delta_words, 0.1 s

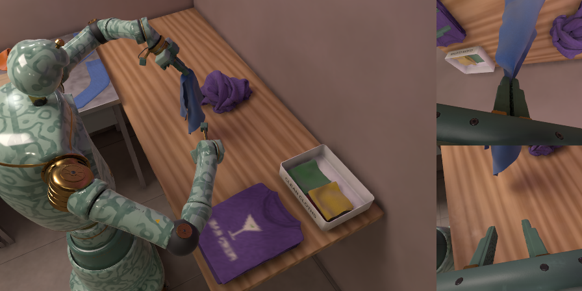R -79 997 813, -12 75 65, 93 -15 34, 40. L -146 803 1035, 62 79 -4, 7 -1 100, 2. Base. Camera 1984, -3 77 64, 100 3 0

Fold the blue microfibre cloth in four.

R right 0 L left 2 down 1 near 4 cw 8 close 2 B500500500
